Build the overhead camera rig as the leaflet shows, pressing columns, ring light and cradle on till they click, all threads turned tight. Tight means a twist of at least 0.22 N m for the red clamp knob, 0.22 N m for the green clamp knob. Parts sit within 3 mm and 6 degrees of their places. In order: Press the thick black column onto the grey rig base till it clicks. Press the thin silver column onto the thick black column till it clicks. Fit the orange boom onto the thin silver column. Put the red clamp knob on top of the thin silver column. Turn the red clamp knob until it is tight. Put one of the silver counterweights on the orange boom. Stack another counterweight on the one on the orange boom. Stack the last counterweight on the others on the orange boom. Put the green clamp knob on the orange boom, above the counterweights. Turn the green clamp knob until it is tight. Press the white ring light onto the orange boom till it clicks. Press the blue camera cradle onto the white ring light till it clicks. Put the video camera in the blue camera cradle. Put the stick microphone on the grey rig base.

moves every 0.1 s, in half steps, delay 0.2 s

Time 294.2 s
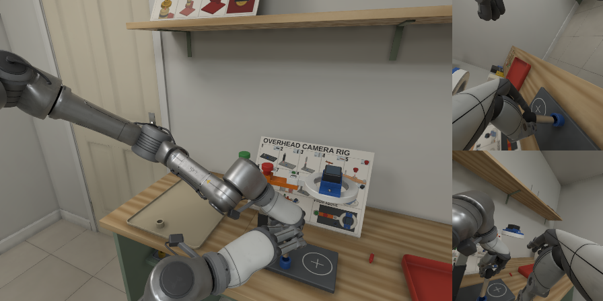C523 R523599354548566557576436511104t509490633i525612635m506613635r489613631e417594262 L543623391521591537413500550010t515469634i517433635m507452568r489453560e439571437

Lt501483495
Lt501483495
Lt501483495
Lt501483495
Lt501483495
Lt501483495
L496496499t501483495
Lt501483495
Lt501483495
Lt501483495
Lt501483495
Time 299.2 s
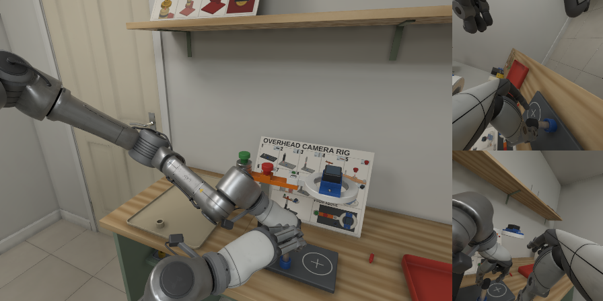C523 R523599354548566557576436511104t509490633i525612635m506613635r489613631e417594262 L537622383525591534414504551025t514477634i517420635m507453580r489457571e437574437

L449486501489506496500t499505500i500496500
L447488505489506496500t500502500i500498500
L447490505489504496500t499505500i500496500
L449490506492502497500t500502500i500499500
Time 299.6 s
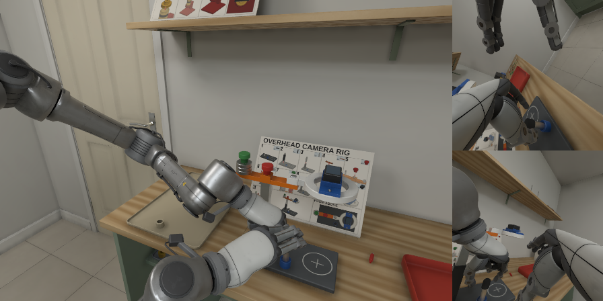C523 R523599354548566557576436511104t509490633i525612635m506613635r489613631e417594262 L526619383529592525417512554031t513481634i516417635m507453580r489457571e429577446

L450492504496502499500t499505500i500496500
L450492504t500501500i500499500
L449494506502498501500t499504500i500496500
L449492506506498502500t500501500i500498500
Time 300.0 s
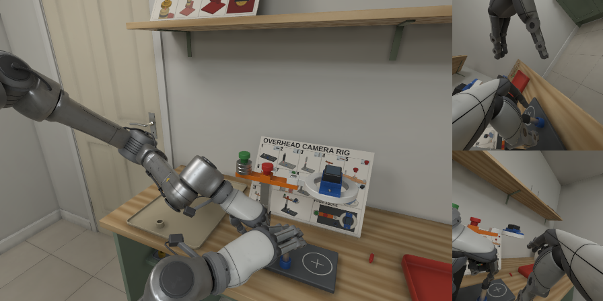C523 R523599354548566557576436511104t509490633i525612635m506613635r489613631e417594262 L516618384531592523417514554036t513485634i516414635m507453580r489457571e421579452

L450492504509496505500t499504500i500495500
L450494504511494506500t500501500i500499500
L450494504513494506500t499504500i500496500e499496504
L452494505513496506500t499507500i500494500
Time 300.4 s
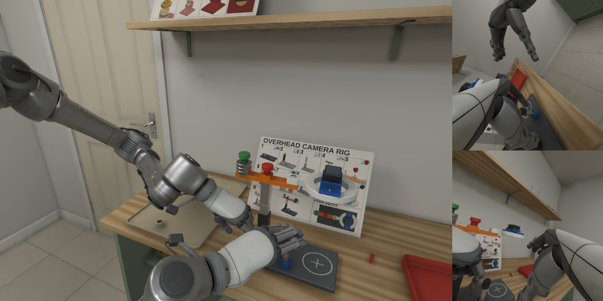C523 R523599354548566557576436511104t509490633i525612635m506613635r489613631e417594262 L506617386528592528415510553041t512488634i516410635m507453580r489457571e417580454

L461496503511496506500
L470498502507496505500i500496500
L481498500
L492498499502500501500
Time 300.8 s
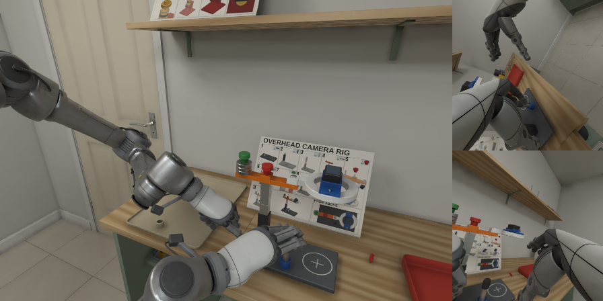C523 R523599354548566557576436511104t509490633i525612635m506613635r489613631e417594262 L497616387523591535414503550050t511495634i516404635m507453580r489457571e416580455

L496498499
hold
hold
hold
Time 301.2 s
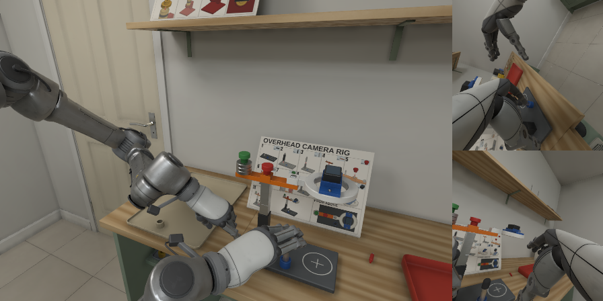C523 R523599354548566557576436511104t509490633i525612635m506613635r489613631e417594262 L497616387523590536414502550051t511495634i516404635m507453580r489457571e416580455

hold
hold
hold
hold
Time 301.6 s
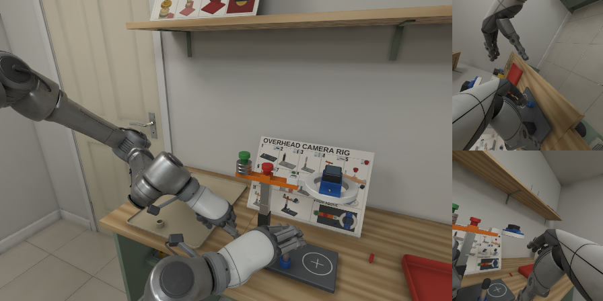C523 R523599354548566557576436511104t509490633i525612635m506613635r489613631e417594262 L497616387523590536414502550051t511495634i516404635m507453580r489457571e416580455

hold
hold
hold
hold
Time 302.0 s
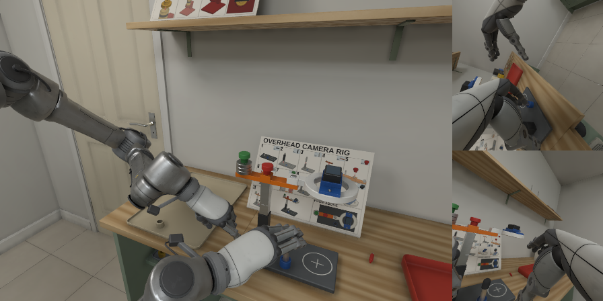C523 R523599354548566557576436511104t509490633i525612635m506613635r489613631e417594262 L497616387523590536414502550051t511495634i516404635m507453580r489457571e416580455

done
